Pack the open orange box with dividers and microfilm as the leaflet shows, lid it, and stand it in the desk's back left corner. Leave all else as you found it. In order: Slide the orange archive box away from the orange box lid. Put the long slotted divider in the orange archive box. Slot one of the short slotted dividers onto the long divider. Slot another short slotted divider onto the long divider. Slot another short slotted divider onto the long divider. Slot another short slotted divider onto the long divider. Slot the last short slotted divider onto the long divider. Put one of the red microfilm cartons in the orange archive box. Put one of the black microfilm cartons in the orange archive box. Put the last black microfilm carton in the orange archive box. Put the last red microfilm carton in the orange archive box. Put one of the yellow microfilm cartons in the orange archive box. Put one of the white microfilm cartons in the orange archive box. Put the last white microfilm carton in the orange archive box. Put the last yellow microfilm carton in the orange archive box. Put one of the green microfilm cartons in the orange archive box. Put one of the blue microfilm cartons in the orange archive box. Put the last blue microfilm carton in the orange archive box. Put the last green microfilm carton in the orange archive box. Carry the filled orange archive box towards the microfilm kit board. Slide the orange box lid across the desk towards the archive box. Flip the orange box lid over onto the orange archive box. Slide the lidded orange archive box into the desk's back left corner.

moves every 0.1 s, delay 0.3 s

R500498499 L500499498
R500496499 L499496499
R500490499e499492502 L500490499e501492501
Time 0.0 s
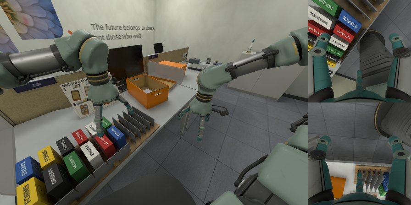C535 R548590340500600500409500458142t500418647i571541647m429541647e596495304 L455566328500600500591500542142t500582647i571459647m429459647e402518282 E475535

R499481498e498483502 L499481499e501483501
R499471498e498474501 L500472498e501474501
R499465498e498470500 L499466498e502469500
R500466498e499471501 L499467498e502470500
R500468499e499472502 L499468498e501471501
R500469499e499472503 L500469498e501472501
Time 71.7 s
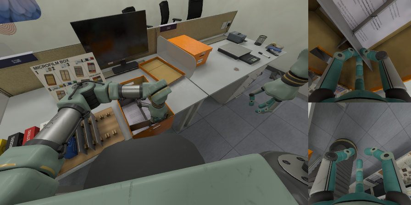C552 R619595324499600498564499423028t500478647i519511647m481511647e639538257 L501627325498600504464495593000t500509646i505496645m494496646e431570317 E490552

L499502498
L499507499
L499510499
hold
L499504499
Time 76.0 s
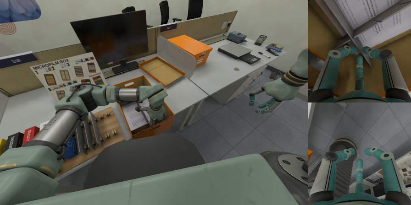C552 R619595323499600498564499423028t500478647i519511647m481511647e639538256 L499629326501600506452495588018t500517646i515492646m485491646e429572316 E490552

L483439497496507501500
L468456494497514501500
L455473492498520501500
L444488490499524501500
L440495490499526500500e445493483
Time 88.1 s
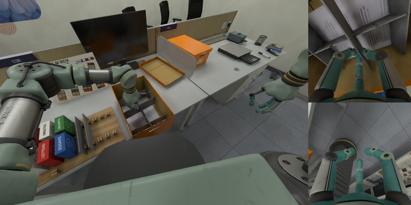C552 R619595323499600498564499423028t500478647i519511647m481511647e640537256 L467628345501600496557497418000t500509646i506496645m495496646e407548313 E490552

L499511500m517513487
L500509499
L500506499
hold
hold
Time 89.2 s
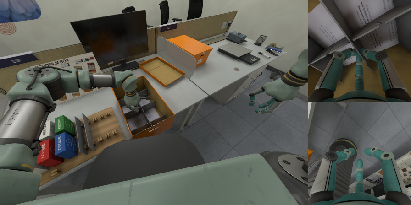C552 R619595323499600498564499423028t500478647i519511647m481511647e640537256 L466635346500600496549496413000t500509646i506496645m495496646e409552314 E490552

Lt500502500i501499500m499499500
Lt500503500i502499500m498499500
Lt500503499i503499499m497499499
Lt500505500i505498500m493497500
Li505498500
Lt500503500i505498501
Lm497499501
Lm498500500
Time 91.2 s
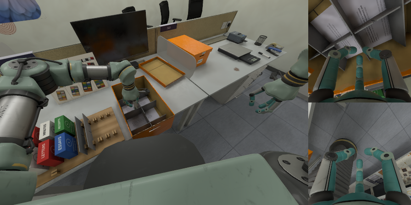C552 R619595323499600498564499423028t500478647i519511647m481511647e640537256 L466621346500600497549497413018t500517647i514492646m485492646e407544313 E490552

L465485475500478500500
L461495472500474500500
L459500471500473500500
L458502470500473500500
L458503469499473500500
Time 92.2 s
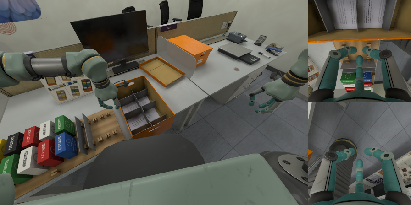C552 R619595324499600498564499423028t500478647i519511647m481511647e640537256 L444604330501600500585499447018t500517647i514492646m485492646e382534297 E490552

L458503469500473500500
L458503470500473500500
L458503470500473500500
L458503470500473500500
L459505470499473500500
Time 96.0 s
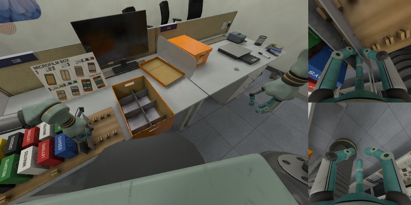C552 R619595324499600498564499423028t500478647i519511647m481511647e640538257 L406634304500600500586500551007t500510647i510494647m490494647e356554258 E490552

Lt500490496i492505495m510506495
Lt500484492i486509489m517510489
Lt500482490i481512485m520512486
L500498499
L500490499
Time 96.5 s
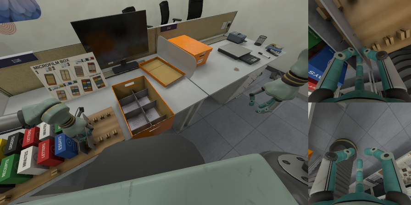C552 R619595324499600498564499423028t500478647i519511647m481511647e640538257 L406633304500600500586500551003t500510647i507495647m492495647e356554258 E490552

L500480499i483512487
L499467499
L499457499
L500445499
L500436499
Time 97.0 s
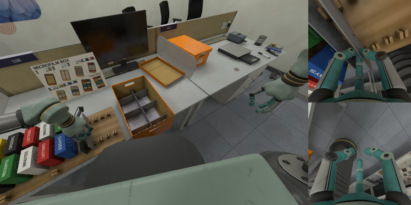C552 R619595324499600498564499423028t500478647i519511647m481511647e640538257 L406632304500600500586500551000t500509647i505495646m494495646e356553258 E490552

L500429499i483513487m517512487
L500426499
L505430503500502500500e504467505
L511438509500505500500i482512487m518512487e508467515
L518455517500512500500
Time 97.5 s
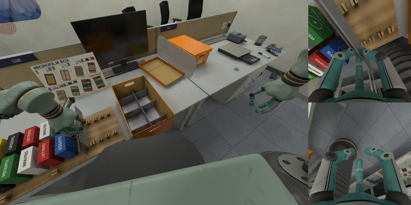C552 R619595324499600498564499423028t500478647i519511647m481511647e640538257 L406612304500600500586500551000t500509647i505495646m494495646e355545255 E490552

L525472524499518500500
L530486530499523500500
L535494534500525500500
L540497539500526500500
L545499543501526500500
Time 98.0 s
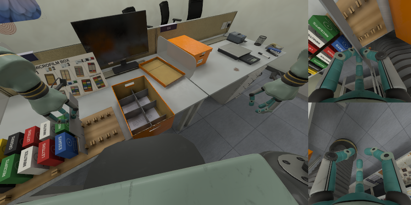C552 R619595324499600498564499423028t500478647i519511647m481511647e640538257 L410590308500600500591500543000t500509647i505495646m494495646e358534261 E490552

L547499546501525500500
L547500545501524500500
L541500540500524500500
L534500533500524499500
L529500529501525499500
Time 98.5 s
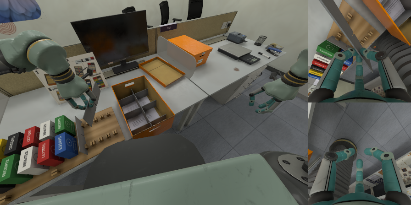C552 R619595324499600498564499423028t500478647i519511647m481511647e640538257 L425589323500600500599500510000t500509647i505495646m494496646e369530281 E490552

L527500526501526499500
L528500526501526500500
L529500528501526500500
L530500529500526500500
L530499530500526500500
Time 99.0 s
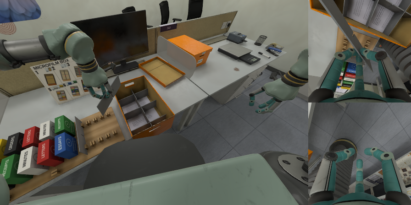C552 R619595323499600498564499423028t500478647i519511647m481511647e640537256 L439589337500600499598500478000t500509647i505495646m494496646e382528295 E490552

L531499531500526500500
L531499531501526499500
L529500529501523499500
L525500524501520499500
L517500516501513500500
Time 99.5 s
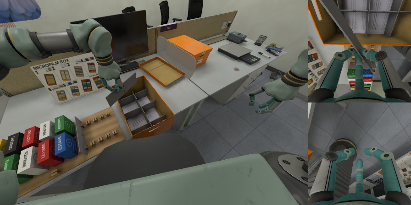C552 R619595323499600498564499423028t500478647i519511647m481511647e640537256 L451590348500600499584500446000t500509647i505495646m494496646e396526305 E490552

hold
hold
hold
L500498499
hold
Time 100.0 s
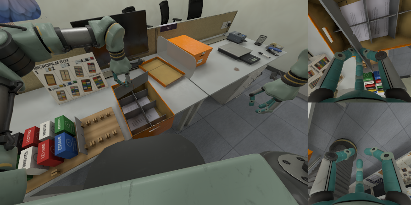C553 R619596323499600498564499423028t500478647i519511647m481511647e639537256 L460590357500600500569500427000t500509647i505495646m494496646e407526310 E490552

hold
hold
hold
hold
L499508499497501499500
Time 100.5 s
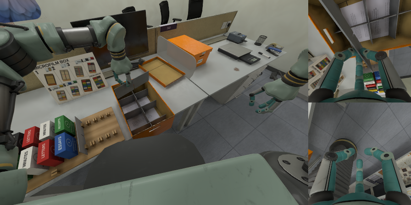C552 R619595323499600498564499423028t500478647i519511647m481511647e640537256 L460590358500600500568500427000t500509647i505495646m494496646e407526311 E490552

L499519500495501499500
L500532501494501499500
L500539501
L500542500498501500500
L500543499500502500500
L500541499501503500500
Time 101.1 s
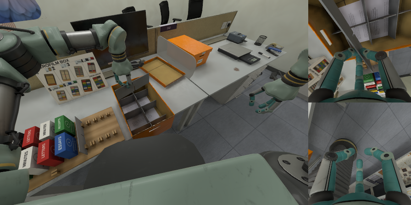C552 R619595323499600498564499423028t500478647i519511647m481511647e640537256 L460594358501600496568497426000t500509647i505495646m494496646e408529312 E490552

L500540499501503500500
L500536499
L499534499
L499530499
L499526499
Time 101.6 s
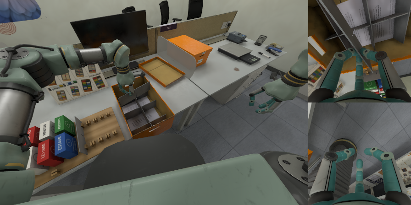C552 R619595323499600498564499423028t500478647i519511647m481511647e640537256 L461611358501600495566496425000t500509647i505495646m494496646e409539314 E490552

L499522499
L499517499
L499514498
L499511499
L500508499
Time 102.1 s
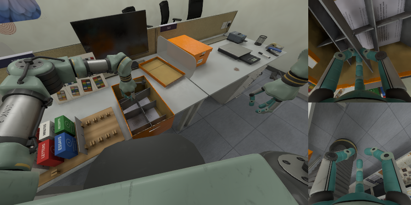C552 R619595323499600498564499423028t500478647i519511647m481511647e640537256 L461623358501600495565496424000t500509647i505495646m494496646e410546314 E490552

hold
hold
hold
L498503501500507500500
L497507503500513500500
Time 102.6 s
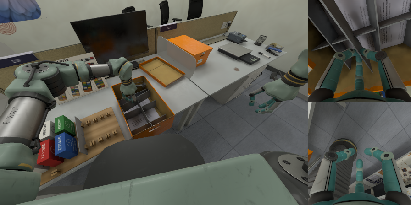C552 R619595323499600498564499423028t500478647i519511647m481511647e640537256 L461627358501600495565496424000t500509647i505496646m494496646e411549315 E490552

L496511504500518500500
L497513503500517500500
L498512502500513500500
L498512501
L499511499
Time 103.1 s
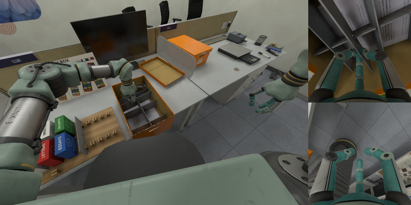C552 R619595323499600498564499423028t500478647i519511647m481511647e640537256 L460630359500600495555496417000t500509647i505496646m494496646e412550315 E490552

L499510499
hold
L499503499
hold
hold
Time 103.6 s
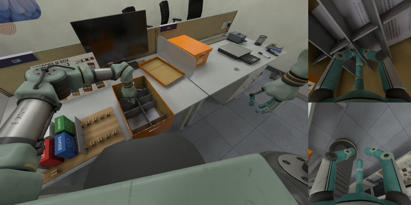C552 R619595323499600498564499423028t500478647i519511647m481511647e640537256 L460635360499600495548496412000t500509647i505495646m494496646e413553315 E490552

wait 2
Lt500487493i487510490m514509490
Lt500496498i495503497m505503497
Lt500501500i501500500m499500500
Lt500502500i502499500m498499500
Lt500503500i503499500m497499500
Lt500504500i504498500m497498500
Lt500506499i508497500m494497500
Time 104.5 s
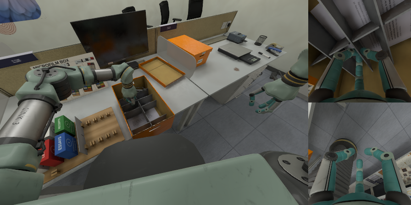C552 R619595323499600498564499423028t500478647i519511647m481511647e640537256 L460635360499600495548496412003t500511647i506495646m493495646e413554315 E490552

Lt500504499i506497500
Lt500502500
Li502500501
Lm499500501
hold
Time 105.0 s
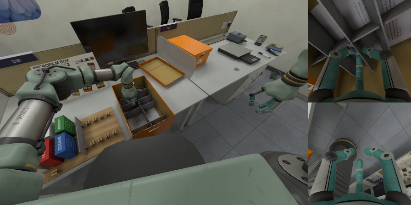C552 R619595323499600498564499423028t500478647i519511647m481511647e640537256 L460635360499600495548496412016t500517646i513492646m487492646e413554315 E490552

L500497499
L500489499
L500478500
L499465500
L499456500501500499500
L499444498502500499500e492470497
L498436496503499499500
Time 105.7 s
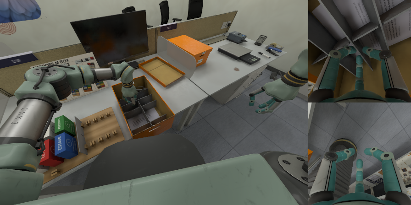C552 R619595323499600498564499423028t500478647i519511647m481511647e640537256 L460633360499600495548496412018t500517647i515492647m486491647e413552315 E490552

L493435491504496500500
L485442484504492500500
L476460475502485500500
L467478467501479500500
L461492461500475500500
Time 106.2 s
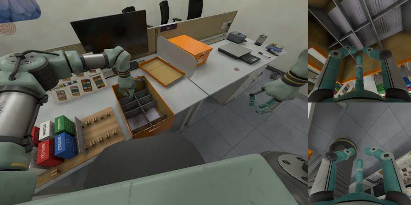C552 R619595323499600498564499423028t500478647i519511647m481511647e640537256 L459613360500600498549498413018t500517647i515492647m486491647e409540313 E490552

L458499458500474500500
L457501457500473500500
L457502457500473500500
L458502457500473500500
L458503457500473500500
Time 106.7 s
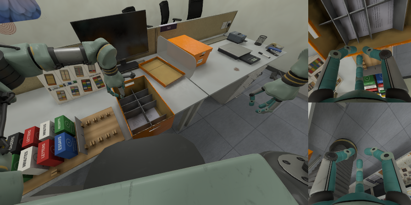C552 R619595323499600498564499423028t500478647i519511647m481511647e640537256 L448604349500600500569500428018t500517647i515492647m486491647e393534305 E490552

L457503456499473500500
L457503456499472500500
L457503456499472500500
L457502457500472500500
L457502457500473500500
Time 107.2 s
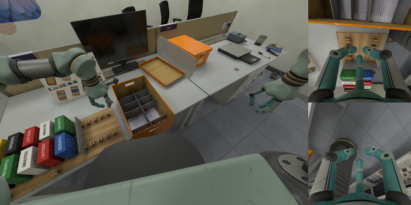C552 R619595324499600498564499423028t500478647i519511647m481511647e640537256 L432605333500600501590500456018t500517647i515492647m486491647e376536291 E490552

L457502456500473500500
L457503456499473500500
L458503457499473500500
L459506459499473500500
L462509462500473500500
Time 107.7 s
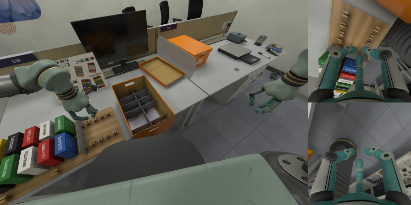C552 R619595324499600498564499423028t500478647i519511647m481511647e640538257 L416606317500600500600500492018t500517647i515492647m486491647e362539272 E490552

L469518468500473500500
L476526475500473500500
L485532484500476500500
L491532491500480501500
L496523495500487500500
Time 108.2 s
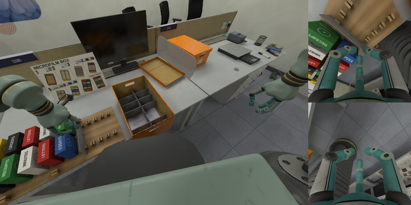C552 R619595324499600498564499423028t500478647i519511647m481511647e640538257 L401609302501600500596499527018t500517647i515492647m486491647e354543250 E490552

hold
L500505498500497500500
hold
hold
L500499499
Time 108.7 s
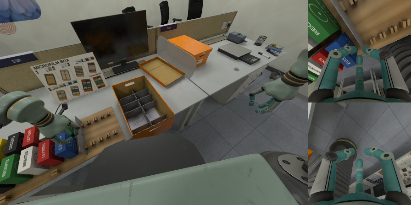C552 R619595324499600498564499423028t500478647i519511647m481511647e640538257 L397620298501600500587500550018t500517647i515492647m486491647e352548245 E490552

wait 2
L500508499
L500518499
L500527499
L500529500
L500529500
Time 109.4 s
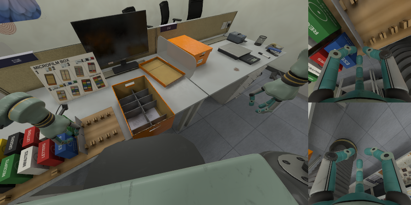C552 R619595324499600498564499423028t500478647i519511647m481511647e640538257 L397620298500600500586500551018t500517647i515492647m486491647e352548245 E490552

L499526499
L500518499
hold
hold
hold
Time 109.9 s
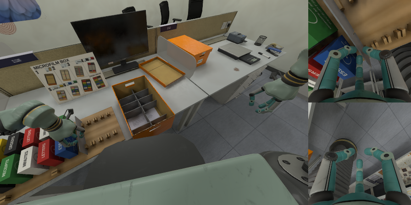C552 R619595324499600498564499423028t500478647i519511647m481511647e640538257 L397631298500600500586500551018t500517647i515492647m486491647e353552247 E490552

hold
Lt500495500i496502500m504503500
Lt500494500i495503500m505503500
Lt500494500i495503500m505503500
Lt500494500i494503500m505503500
Li494503499m505503499
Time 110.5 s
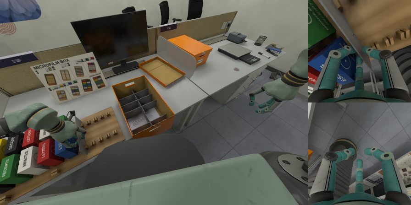C552 R619595324499600498564499423028t500478647i519511647m481511647e640538257 L397634298500600500586500551017t500516647i514492647m486492647e353553248 E490552

Lt500500499i499501499m506504499
Lt500495497i495504497m505504497
Lt500488494i488508492m511508492
Lt500482491i481511487m517511487
Lt500482490i480512485m519512485
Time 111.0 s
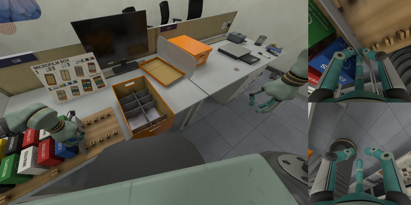C552 R619595324499600498564499423028t500478647i519511647m481511647e640538257 L397634298500600500586500551004t500511648i508494648m492495648e353553248 E490552

Li481512486
hold
L499498499
L499490499
L499479499
L500465499
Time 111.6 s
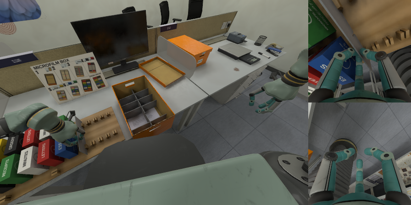C552 R619595324499600498564499423028t500478647i519511647m481511647e640538257 L397634298500600500586500551000t500509647i506495646m494495646e353553248 E490552

L500454499
L500441499
L500432499e500476495
L500425499e500473496
L501423500500499500500e502472501
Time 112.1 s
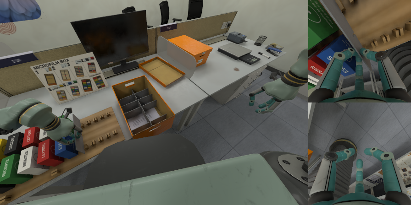C552 R619595324499600498564499423028t500478647i519511647m481511647e640538257 L397626298500600500586500551000t500509647i506495646m494495646e353550246 E490552

L508430507500496500500e505473514
L519441516499491500500i482513487m517513487
L534460527499487500500
L549477534499485500500
L559490535500485500500
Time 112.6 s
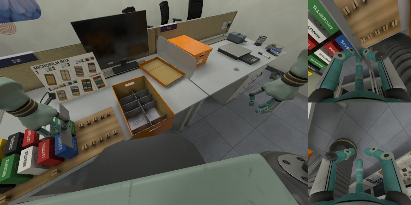C552 R619595324499600498564499423028t500478647i519511647m481511647e640538257 L397599299500600501586499552000t500509647i506495646m494495646e353541244 E490552

L564497532500486500500
L561499526500483500500
L555499521501479500500
L552499518501475499500
L551500518501473499500
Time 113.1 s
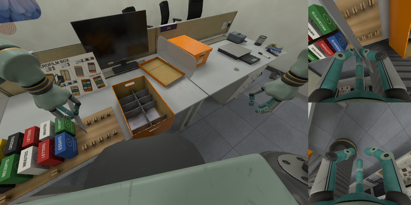C552 R619595324499600498564499423028t500478647i519511647m481511647e640538257 L414589311500600499575501566000t500509647i506495646m494495646e360534266 E490552

L553500519500473499500
L556500519500473500500
L560500520500473500500
L564500521501473500500
L568500521501472499500
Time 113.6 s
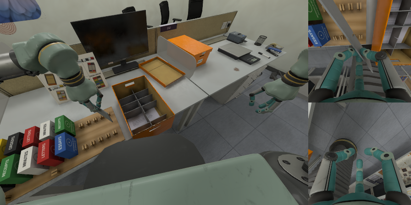C552 R619595324499600498564499423028t500478647i519511647m481511647e640538257 L435589319500600500551500586000t500509647i506495646m494495646e373535287 E490552

L570500522501472499500
L572500522501472499500
L572499522500473500500
L570499522500474500500
L566499520500476500500
